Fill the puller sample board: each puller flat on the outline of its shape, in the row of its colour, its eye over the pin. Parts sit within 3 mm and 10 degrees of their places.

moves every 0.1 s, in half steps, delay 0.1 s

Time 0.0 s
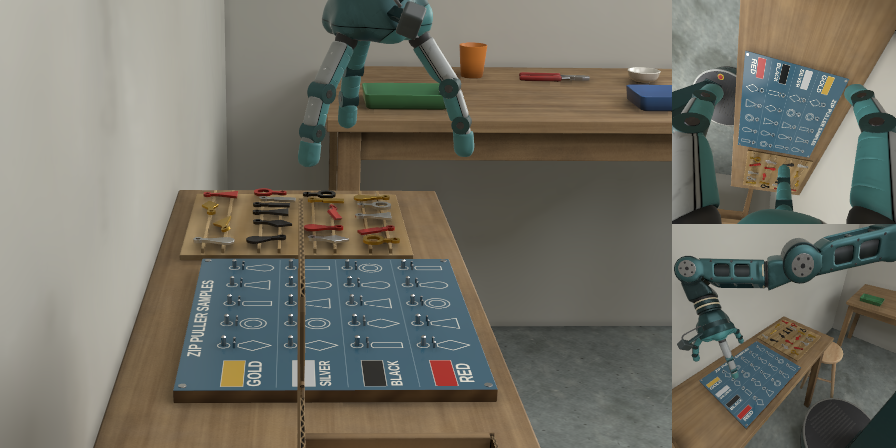C519 R508564497500600500403500524148t500416653i573542653m427542653e537499549

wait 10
R500494500e500494500
R500480500e500482500
R500468500e500468500
R501468502e500466500
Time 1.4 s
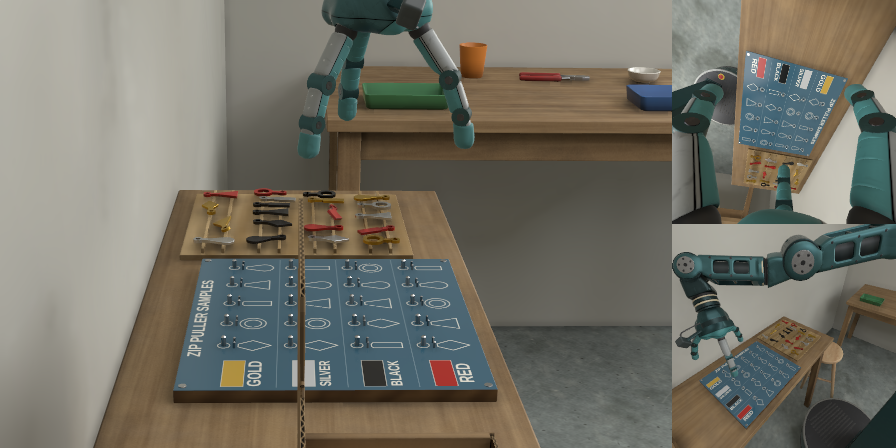C519 R508560497500600500403500524148t500416653i573542653m427542653e536496549

R501478502e500476500
hold
hold
hold
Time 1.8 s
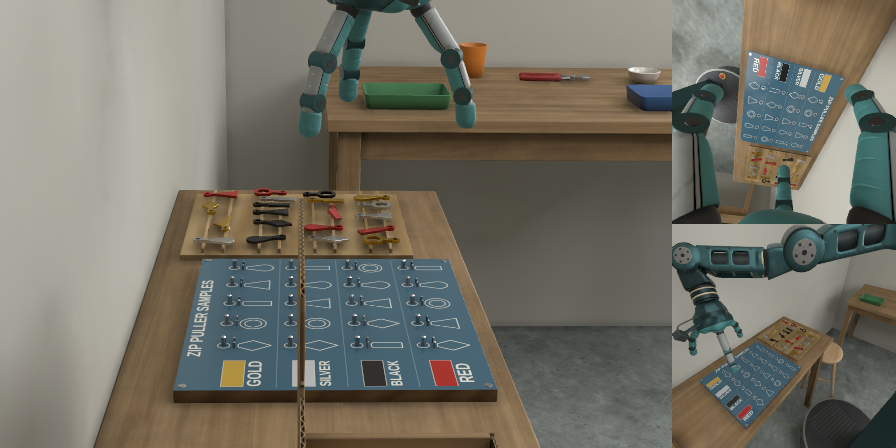C519 R508558497500600500403500524148t500416653i573542653m427542653e537493549

hold
hold
R502520510498506501500t500505500i496498500m504498500
R505542522498512501500t500510500i491495500m509495500
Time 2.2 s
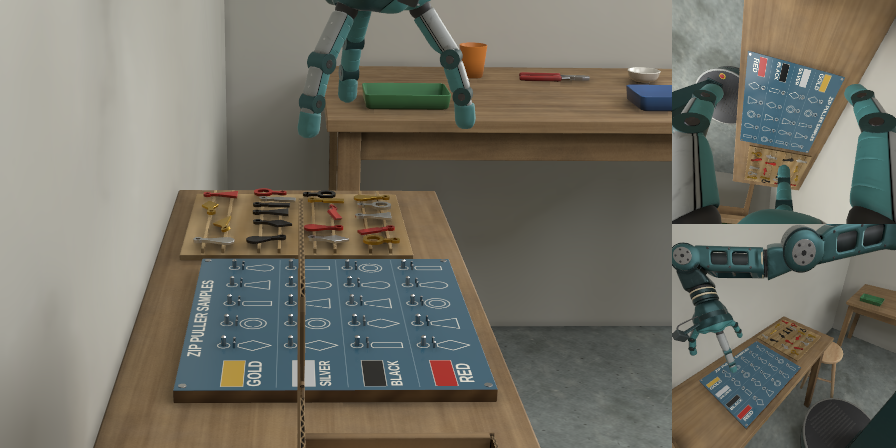C519 R509561498500600499404500527145t500419653i570540653m430540653e537497550

R508564534499518503500t500511500i490494500m510494500
R510572542497520503500t500509500i491495500m509495500
R517580554497520503500t500506500i491495500m509495500
R522580565495518504500t500505500i491495500m509495500
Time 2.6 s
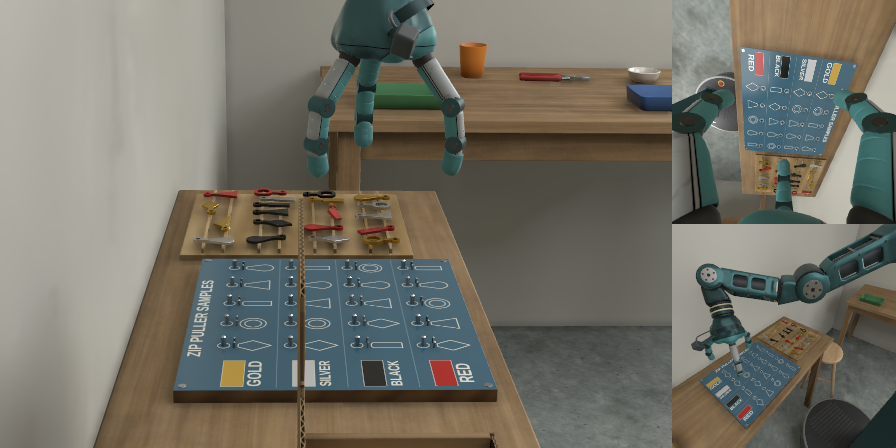C519 R511574506497600498408498539121t500430653i559534653m441534653e543521560

R526578574495514504500t500505500i491495500m509495500
R528574579496510506500t500507500i491495500m509495500
R530568583496506506500t500508500i490495500m509495500
R529562581498504505500t500508500i490494500m510494500
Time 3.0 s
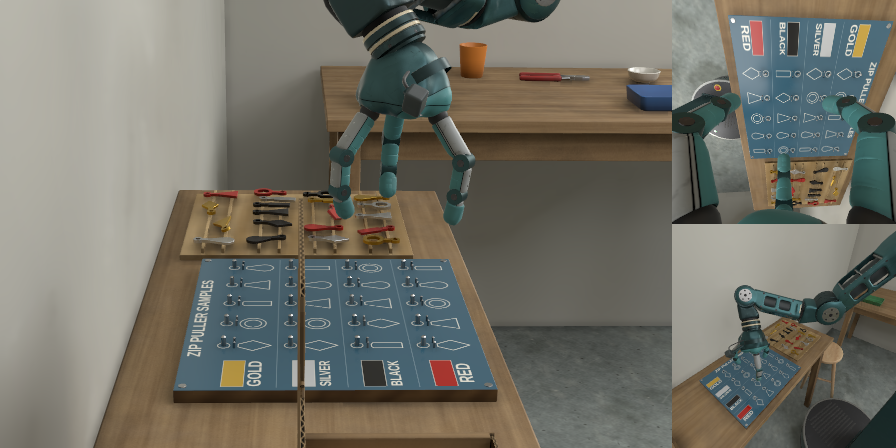C519 R517590523493600495411496546098t500438653i548528653m452528653e555541576

R526552574500500504500t500508500i490494499m510494499
R522544565t500508500i490494494m510494494
R516530547501496502500t500508500i490494489m510494489
R508516529t500509500i489494486m511494486
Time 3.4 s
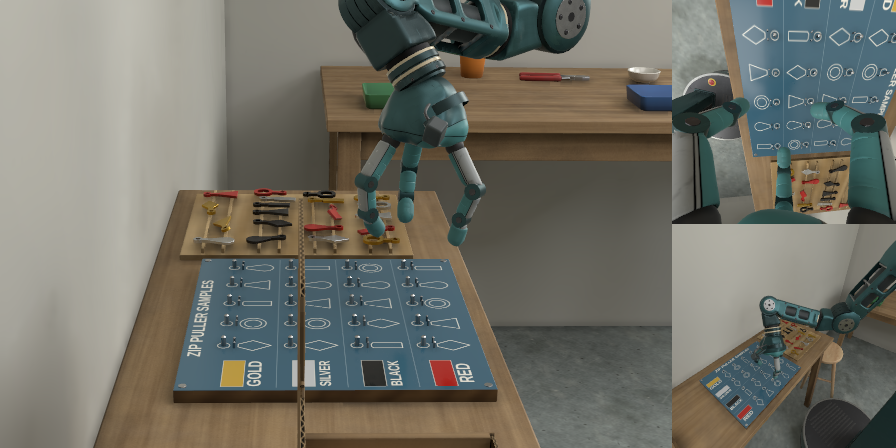C519 R522600538491599494411494545067t500450653i532519644m467519644e564549587

R504506514t500512494i490494490m510494490
Rt500512489i491495494m509495494
Rt500511486i492495498m509495498
Rt500511489i495497499m505497499
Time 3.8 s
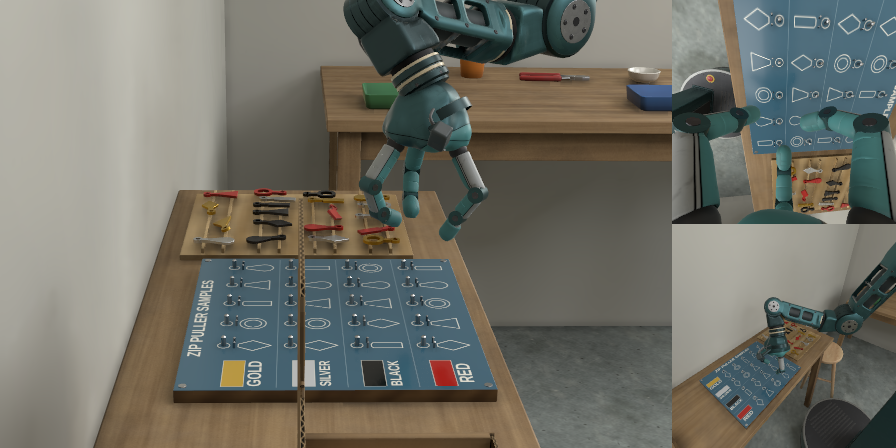C519 R522601539491599495411494545042t500464642i522513637m478513637e565549588

Rt500509494i496497500m504497500
Rt500507498i497498500m503498500 B500500506
Rt500505500 B500500518
Rt500505500 B500500533
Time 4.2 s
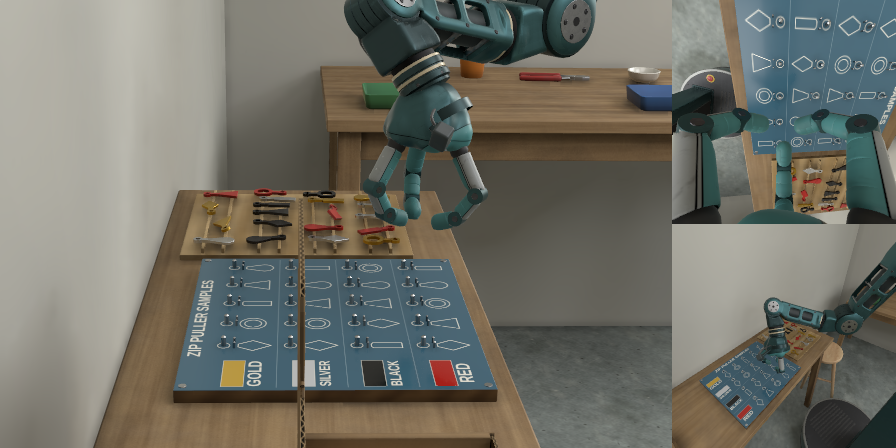C519 R523601537491599494410494543028t500474636i518510636m482510636e565549587

R501500497t500503500 B500500547
Rt500503499i497498498m503498498 B500500558
R503500497500498500500t500501500i499500500m501500500 B500500566
Rt500501499i498499499m502499499 B500500571
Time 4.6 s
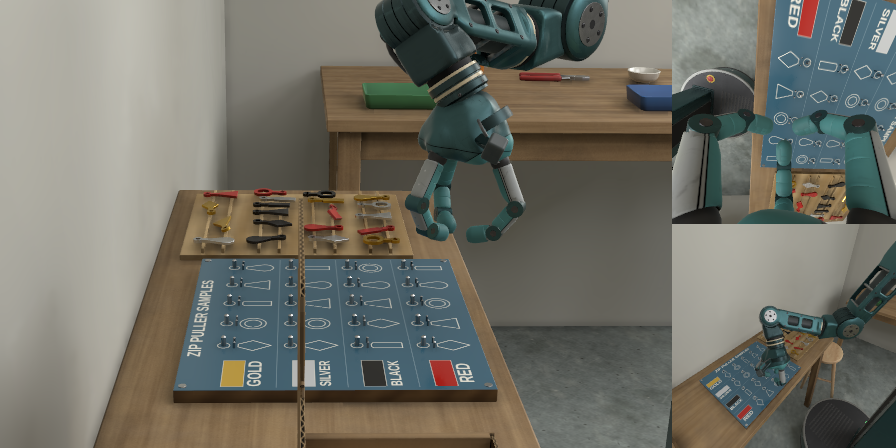C519 R536601523492599493404494527023t500478636i516509635m484509636e569549579

Rt500504498i496497498m504498498 B500500573
Rt500502501i501501501m499501501 B500500572
Rt500501501 B500500567
B500500559
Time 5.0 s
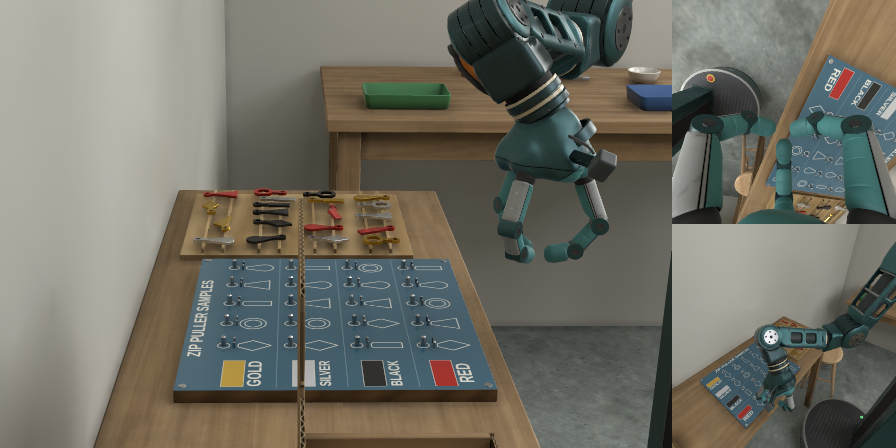C519 R555601508494599491400494506021t500480636i516509636m484509636e575549570

B500500549
B500500536
R497500503 B500500521
B501500505
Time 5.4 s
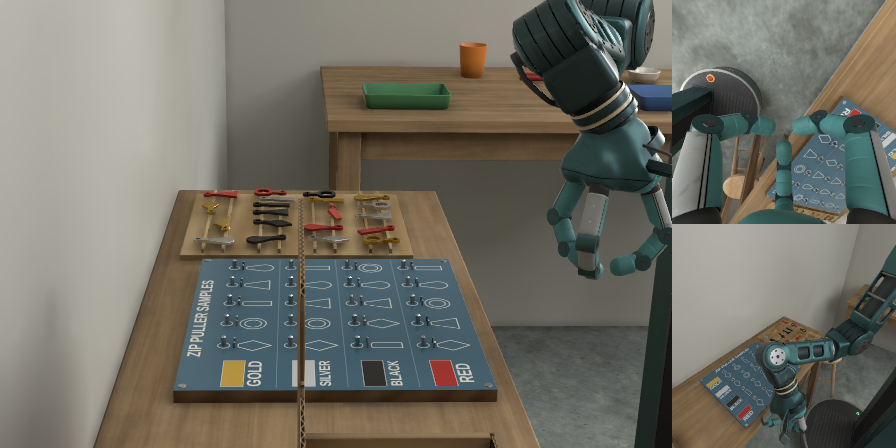C519 R566601502495599491400494494023t500480636i517510637m483510637e579549566

R496500502500502500500 B505500487
B511500467
B517499450
R494500501 B521499441
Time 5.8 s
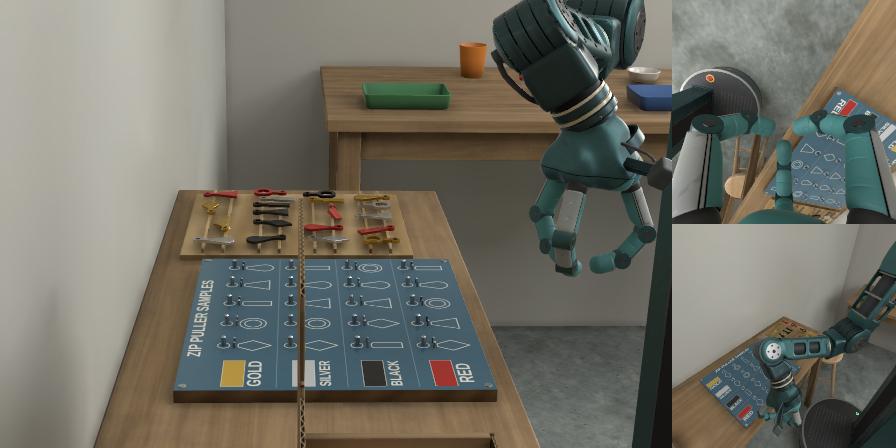C519 R554601505493599491400494503023t500480636i517510637m483510637e572549568

B522499441
B518499450
B513499465
B506500484
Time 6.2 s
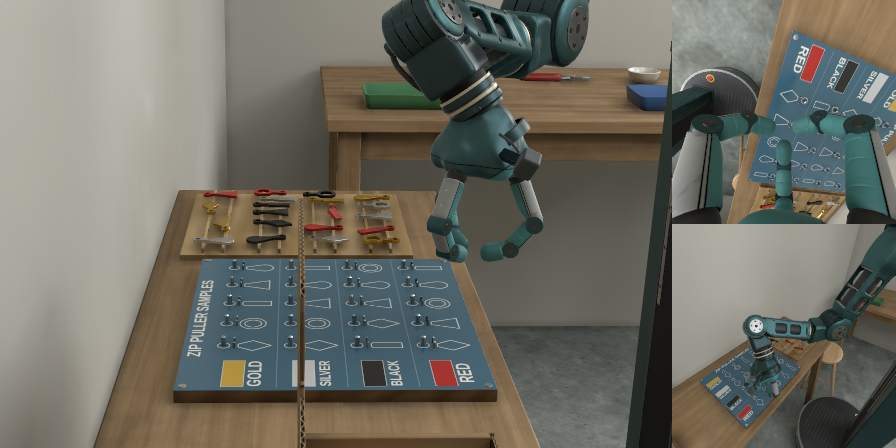C519 R531601514493599492402495518023t500480636i517510637m483510637e559549573

R508498499
hold
hold
hold
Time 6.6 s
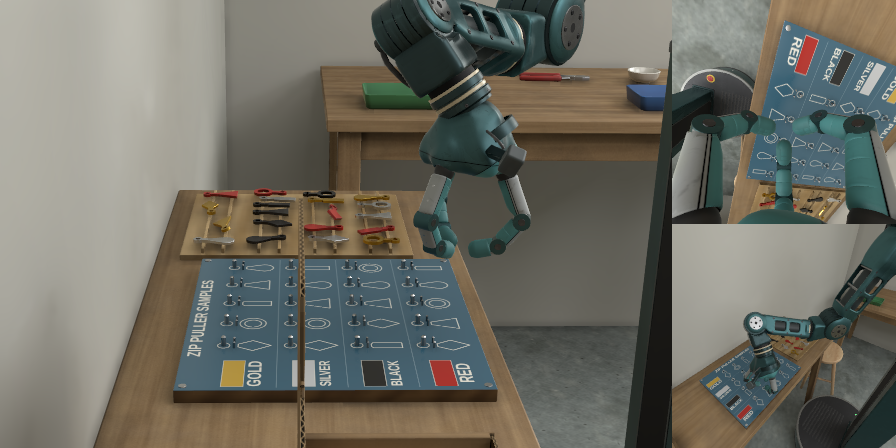C519 R531601514492599492402494519023t500480636i517510637m483510637e559549573

hold
hold
hold
hold
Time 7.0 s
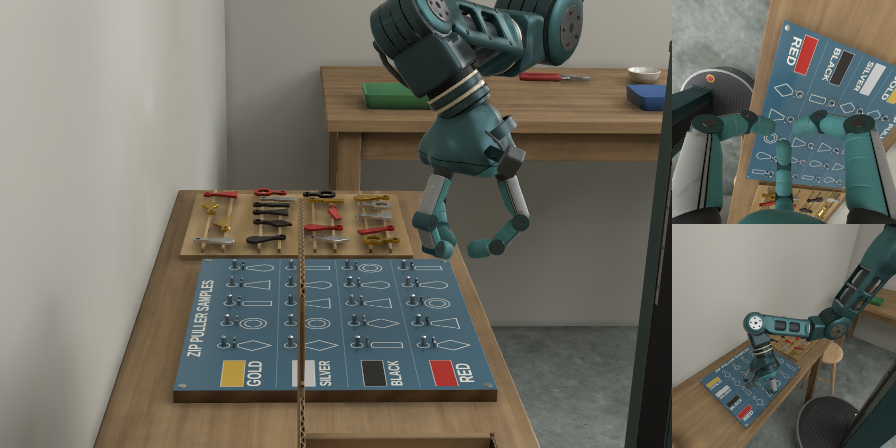C519 R531601514493599492402494519023t500480636i517510637m483510637e559549573

R492506517498508501500
R479512537498518501500
R471514559498524501500
R464514573497528499500
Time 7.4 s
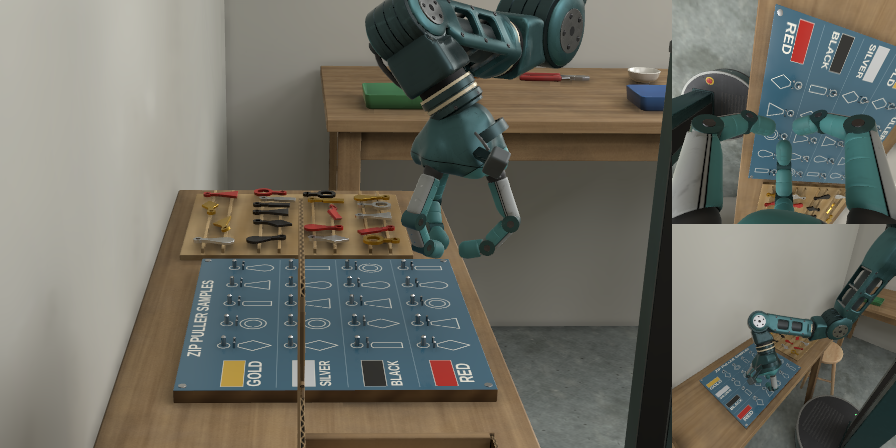C519 R527603521491599492405494530023t500480636i517510637m483510637e560552579

R459516586499532498500
R454516594501534497500
R451514602501534497500
R448516610503534497500
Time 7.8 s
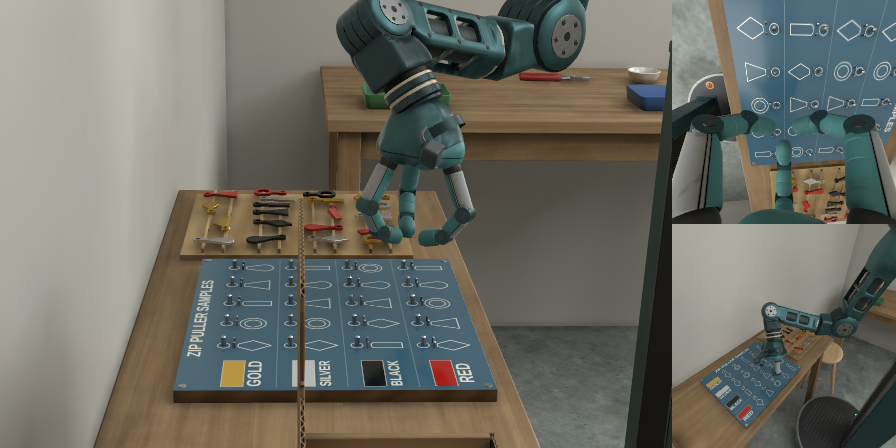C519 R518606541492599493415496552023t500480636i517510637m483510637e563554590

R446516615503536497500
R444516616503536497500
R446516615503532497500
R446516611505530496500
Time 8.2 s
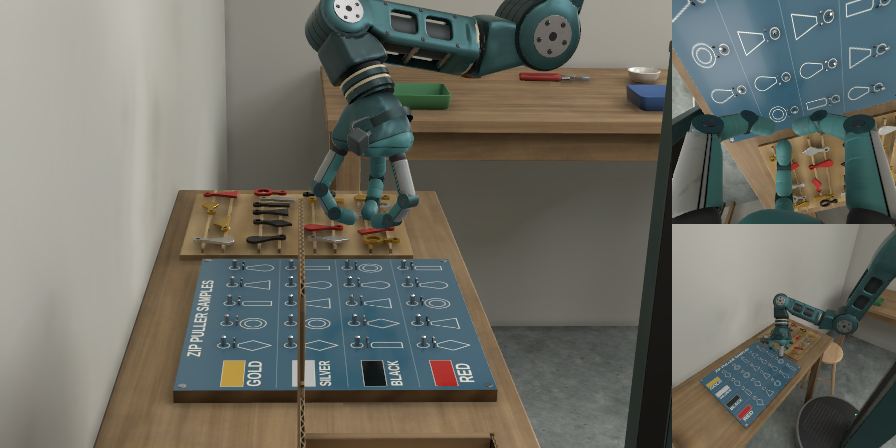C519 R506609567494600496431499572023t500480636i517510637m483510637e562555597

R452514604505526496500
R455510596505522496500
R468508571505516496500
R484504533
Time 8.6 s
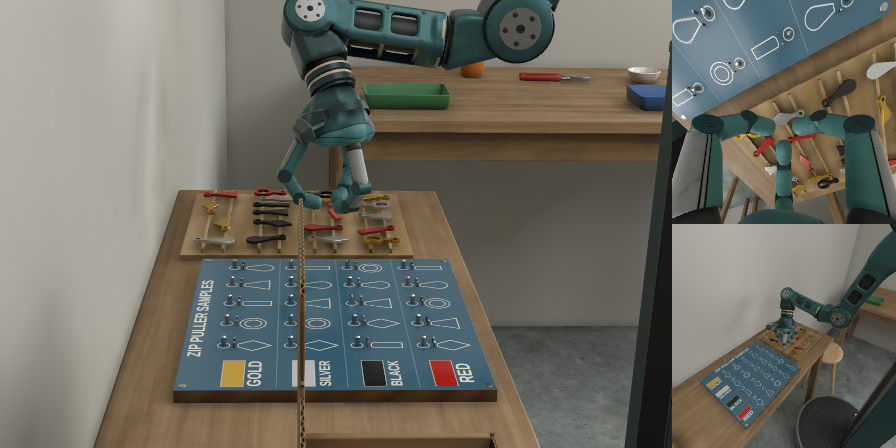C519 R497612587497600499444499583023t500480636i517510637m483510637e555553601

hold
hold
hold
hold
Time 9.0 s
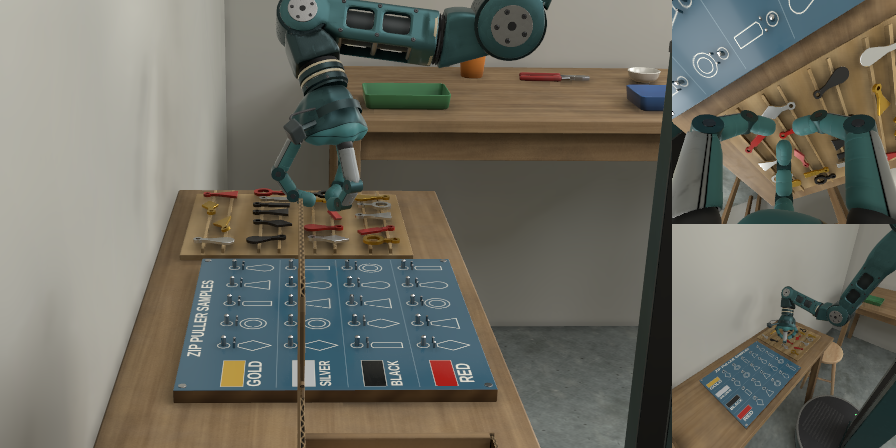C519 R497612588497600500444498583023t500480636i517510637m483510637e554553602

R494508507500502500500
R489514516500504500500
R486518523500506500500
R485518526500506500500
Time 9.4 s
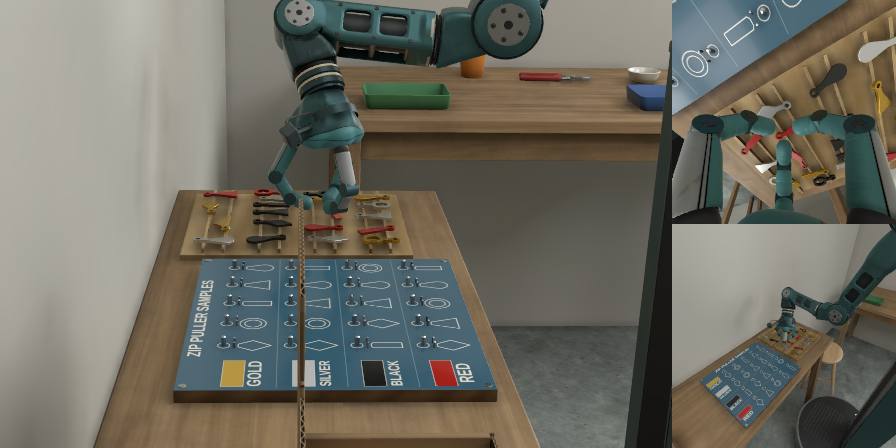C519 R495615590497600500447499585023t500480636i517510637m483510637e553552603

R485518526501504497500
R488516523
R493510518499500498500
R497502514499500498500
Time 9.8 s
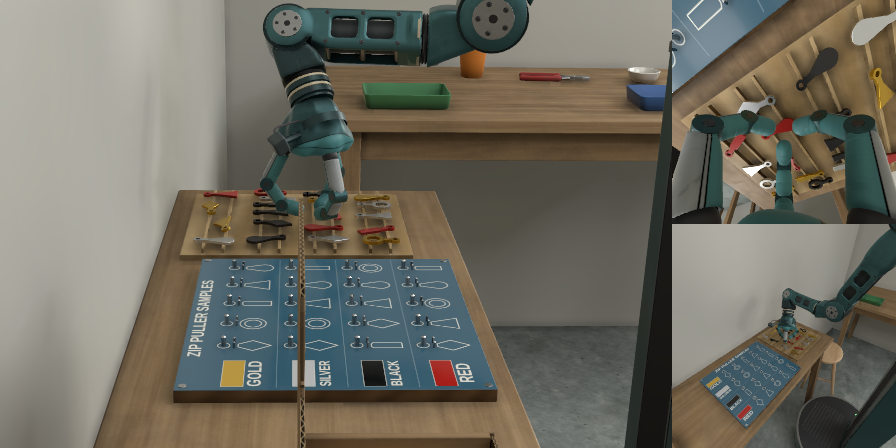C519 R492618596499600500448500586023t500480636i517510637m483510637e549551604

R501500506499498498500
R501500502
hold
hold
hold
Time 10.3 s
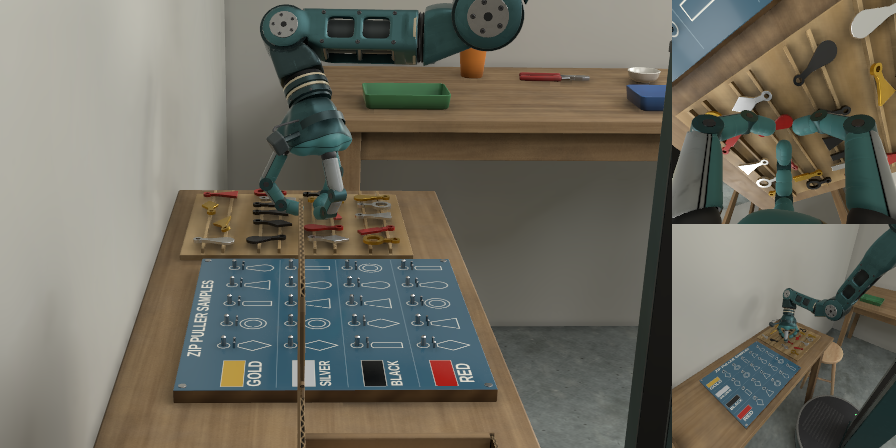C519 R492618596500600500447500585023t500480636i517510637m483510637e548550605

R501508502500502500500
R499514503
R499518503502502499500
R500518500
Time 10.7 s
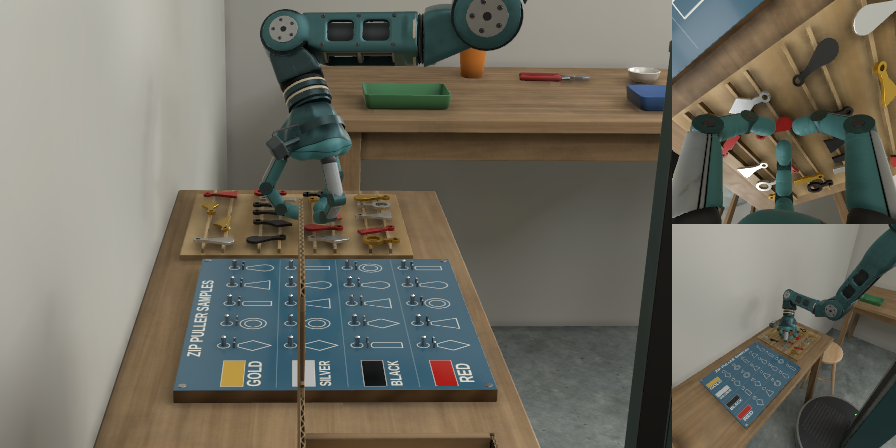C519 R492620597500600500449500586023t500480636i517510637m483510637e547550605

R500516500
R500510500
hold
hold
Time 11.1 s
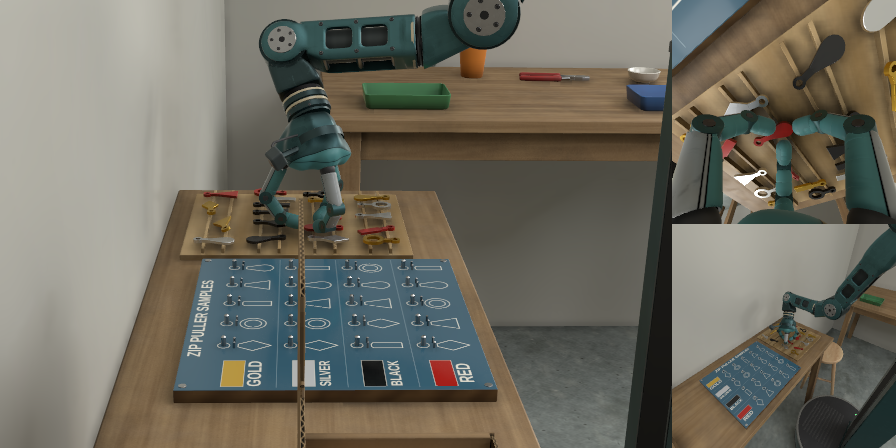C519 R492623597500600501449500586023t500480636i517510637m483510637e547550605

hold
Rt500505500i496497500m504497500
hold
Rt500505500i495497500m505497500
Rt500500499i499499499m501499499
R500502500t500501498i497498497m503498497
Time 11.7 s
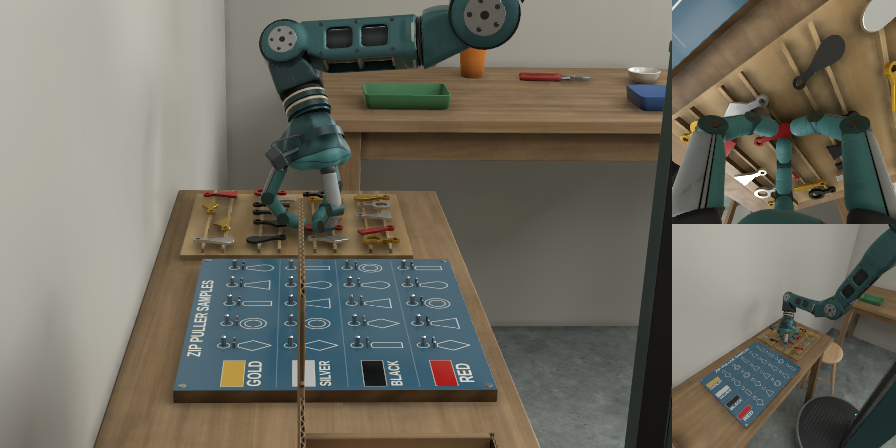C519 R492623597500600500449500586017t500484637i515508638m485508638e547550605

hold
R500496500
R500488500
R501476493499494507500
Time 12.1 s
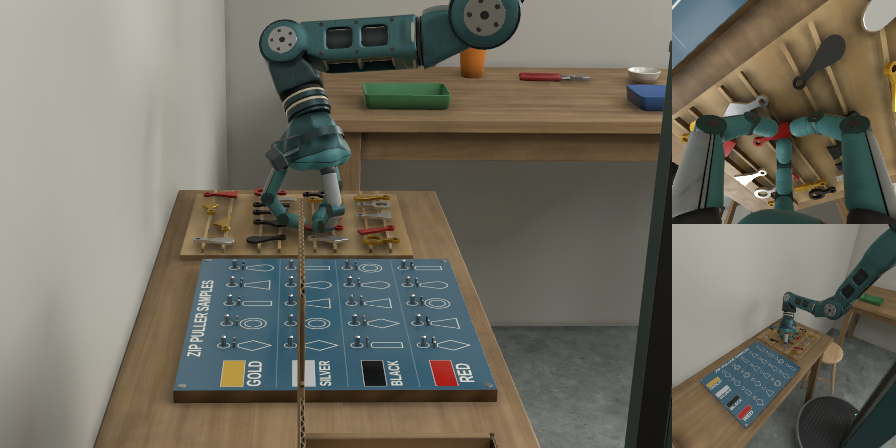C519 R492622597500600501449500586017t500483636i514508636m485508637e547550605

R502464479500486520500
R505460467501472532500
R508464459504458540500
R514472457507446541500
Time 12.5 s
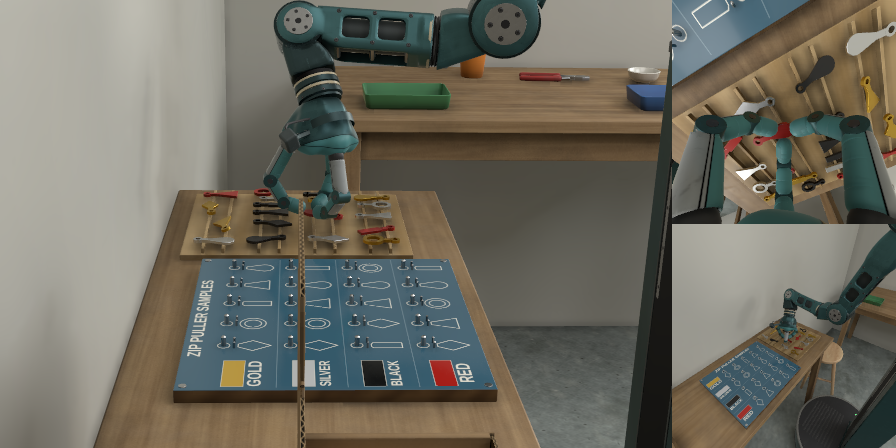C519 R492615592483598500437489577017t500483636i514508636m485508637e559554602

R516480458511436539500
R519486459513430536500
R523490462517428530500
R527494462521428523500
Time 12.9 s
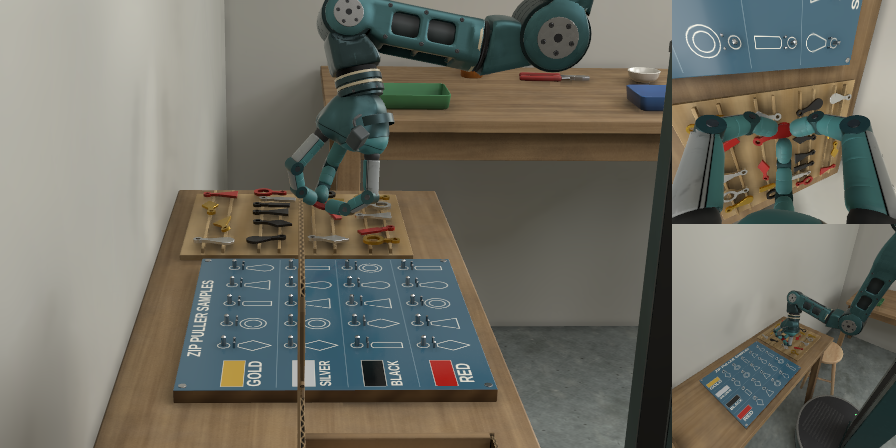C519 R495610583457590493415463538017t500483636i514508636m485508637e572557600

R530496463524426520500
R530498465525426517500
R531498467528428514500
R533500466529428511500
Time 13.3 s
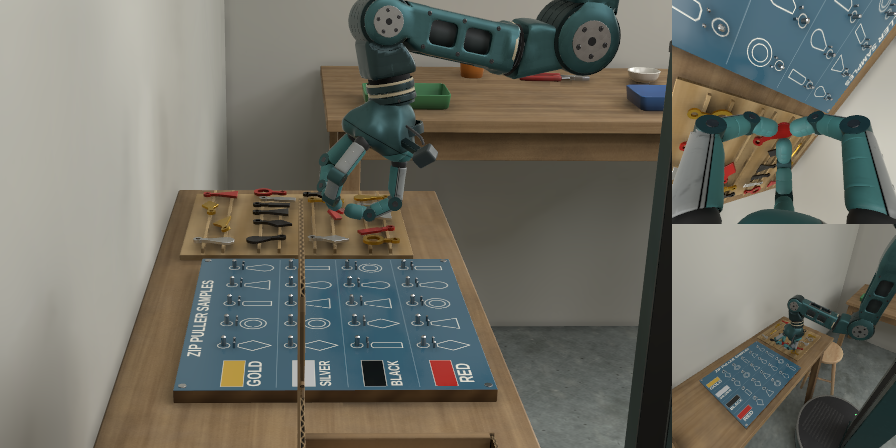C519 R502609575451586483416449482017t500483636i514508636m485508637e578557600

R534502468530426509500i498498499m503498498
R534502468531426506500
R535502465530428504500
R537504464530428500500
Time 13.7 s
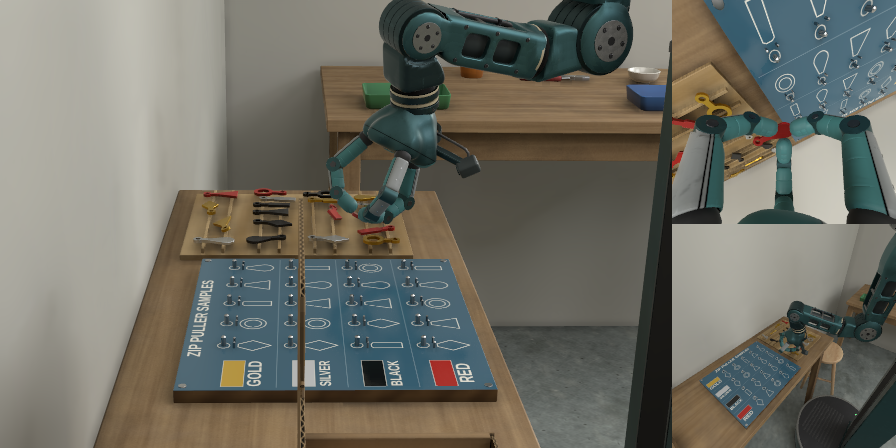C519 R509610567457587477444455430017t500483636i514508637m485508637e581557601

R539506465531426497500
R539508463531426495500
R540510463532426493500
R540512463532428488500
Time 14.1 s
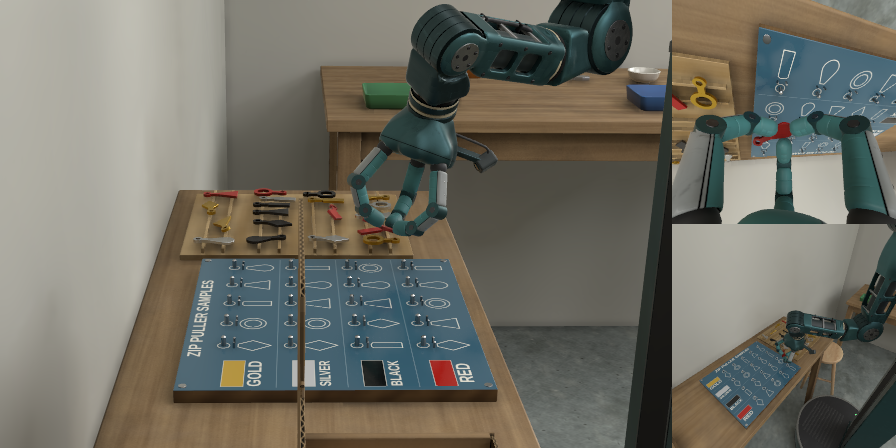C519 R518611559471593479491475403017t500483636i514508637m485508637e580557600

R540514461531430482500
R536516462531436480500
R534518468526446480500
R528516475521460482500
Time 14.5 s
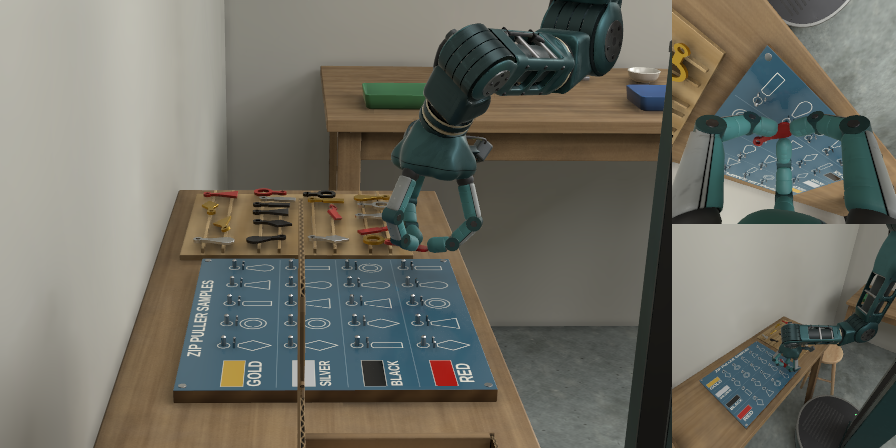C519 R527615552491599492538496408017t500483636i514508637m485508637e576557593

R519512483512474488500
R509508492506486493500i499498499m502497498
Ri499498499m502497498
Ri499498499m502497498
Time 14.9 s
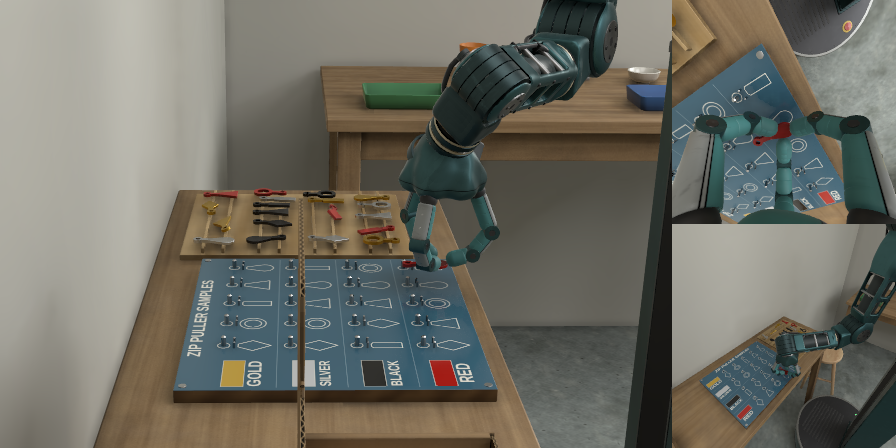C519 R531617549500600500554500416017t500483636i514508637m485508637e574556590

Ri499498499m502497498
Ri499498499m502497498
Ri499498499m502497498
Ri499498499m502497498
Ri499498499m502497498
Ri499498499m502497498
R500504500500498500500i499498499m502497498
R501514502500494500500i499498499m502497498
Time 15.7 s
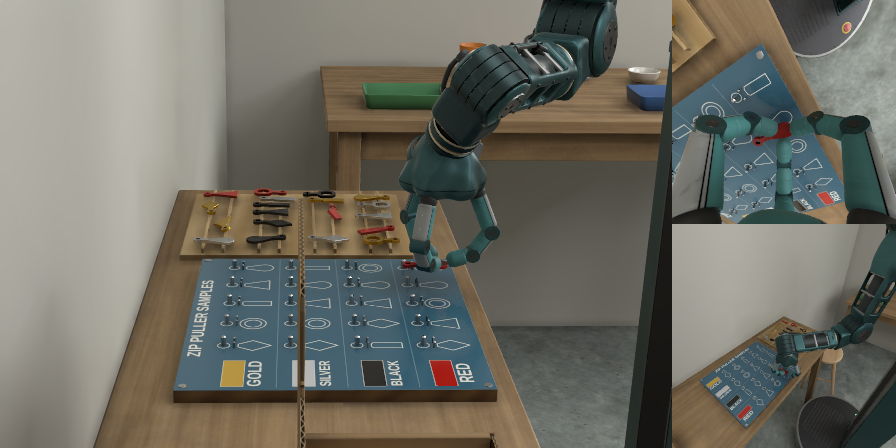C519 R531617549500600500554500416017t500483636i514508637m485508637e574556590

R501522502500494500500i499498499m502497498
R501522502i499498499m502497498
R500518500i499498499m502497498
R500512500i499498499m502497498
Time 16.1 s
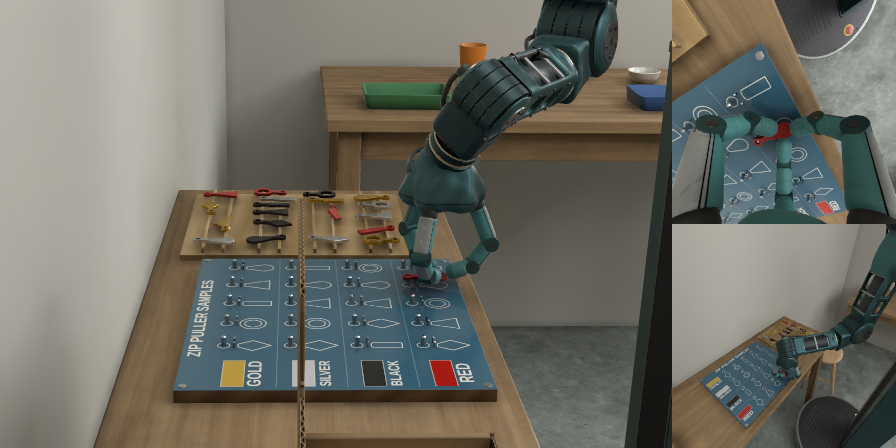C519 R531622549500600500556500417017t500483636i514508637m485508637e574556591

R500506500i499498499m502497498
Ri499498499m502497498
Ri499498499m502497498
Ri499498499m502497498
Ri499498499m502497498
Rt500501499i500499499m501499499
Rt500499500i499500500m501500500
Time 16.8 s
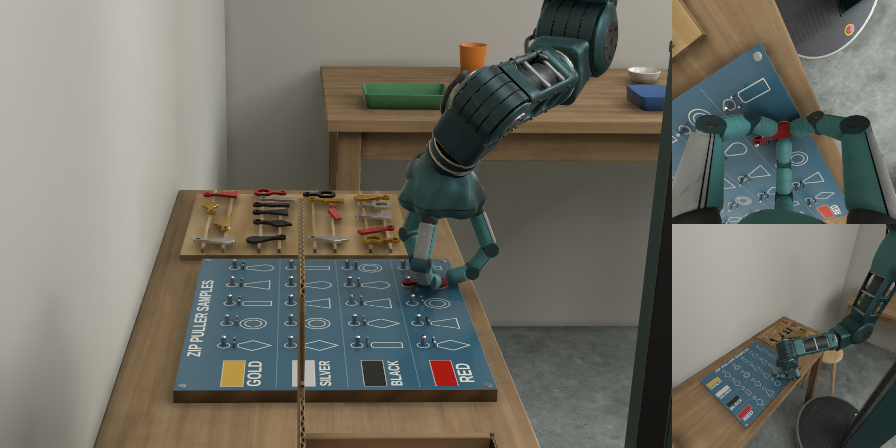C519 R531623549500600500556500417017t500483636i514508637m485508637e574556591

Ri501501500m499501500
Rt500498500i502501500m498501500
Ri503502500
Ri502501500
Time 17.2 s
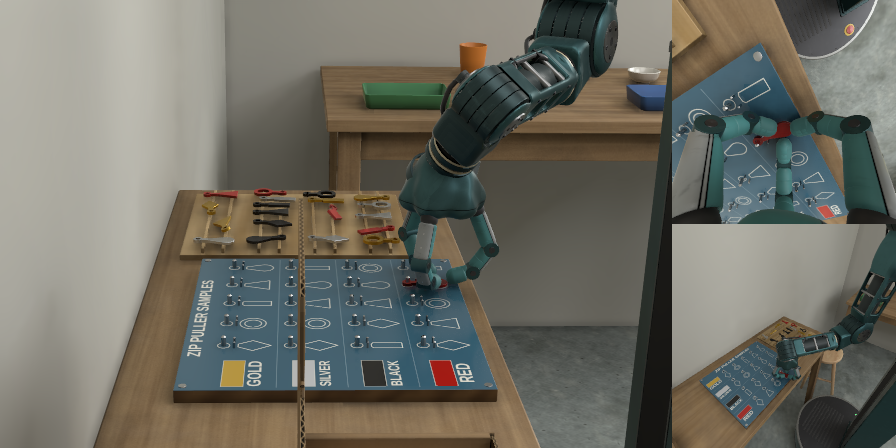C519 R531623549500600500556500417020t500481636i515509636m484509637e574556591

R500496500
R500488500
R497480512
R492472532
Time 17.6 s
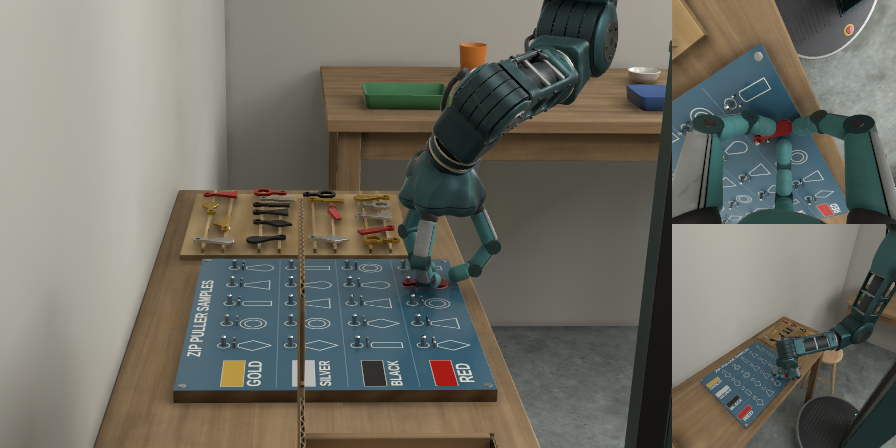C519 R531621549500600500556500417022t500481636i517510637m484509637e575556591

R487472556
R484480577502502499500
R479488592
R477492602501502502500
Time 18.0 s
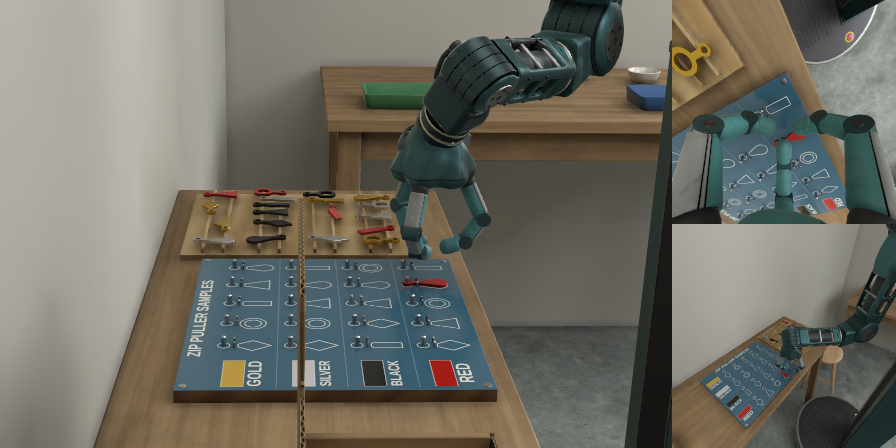C519 R527616566501600500555500417022t500481636i517510637m484509637e580557600

R477496606501502502500
R476498609501502502500
R475500607501502502500
R476504604503502501500
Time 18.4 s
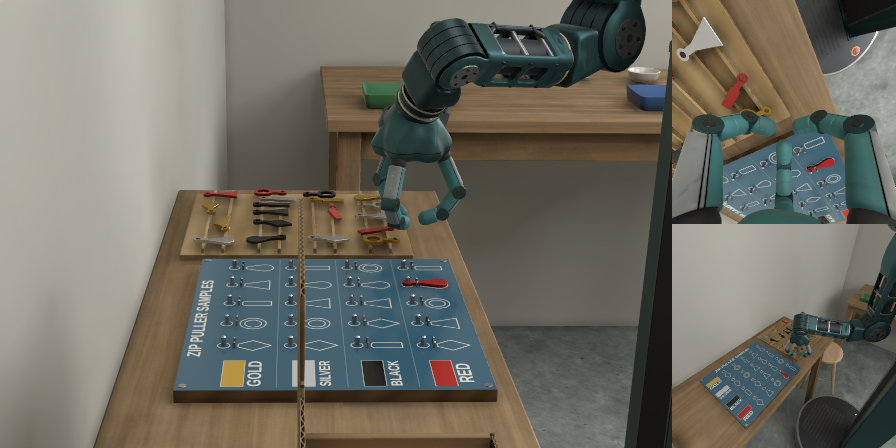C519 R522615586500600500554500416022t500481636i517510637m484509637e589557606

R478508595503502501500
R482512582500502500500
R484512564
R490510542
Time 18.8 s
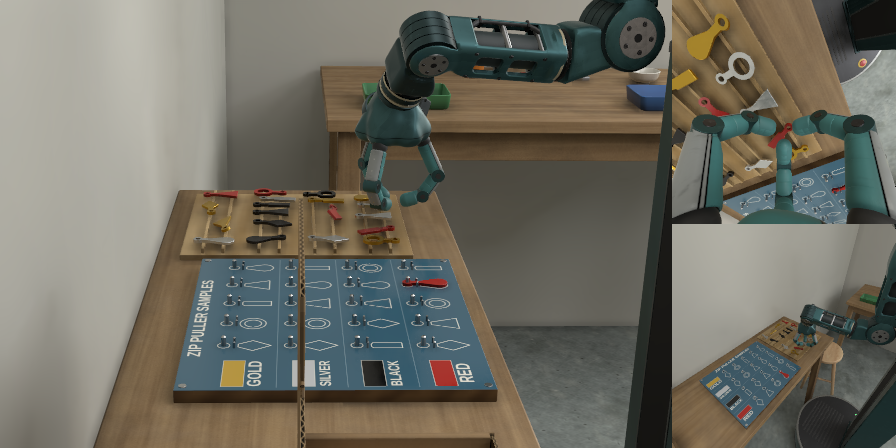C519 R518617605501600499553499415022t500481636i517510637m484509637e592556603

R494506520
R497502508
hold
hold
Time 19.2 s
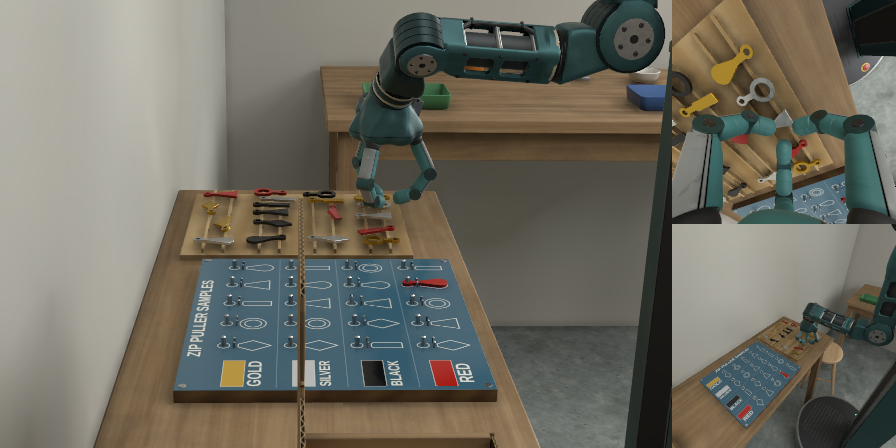C519 R517618610500600500553500415022t500481636i517510637m484509637e591556603

hold
hold
R500508500501504502500
R498516501501506502500
R498520501500504500500
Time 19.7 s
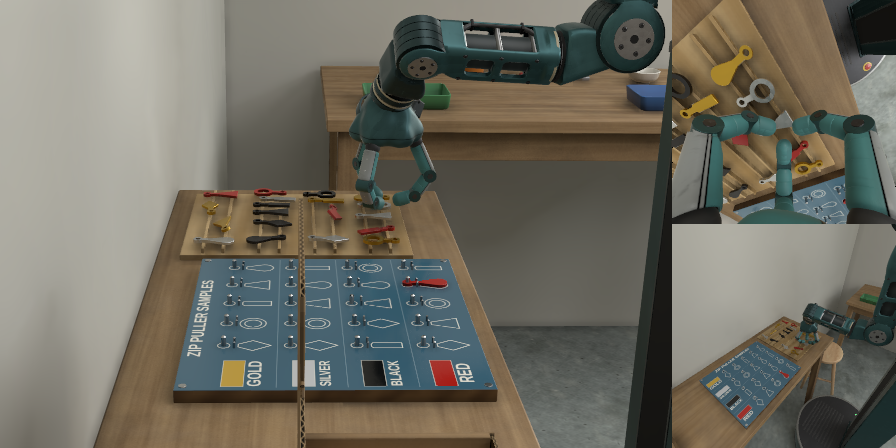C519 R517619610500600500551501414022t500481636i517510637m484509637e591556603

R497520499
R500516500
R500510500
hold
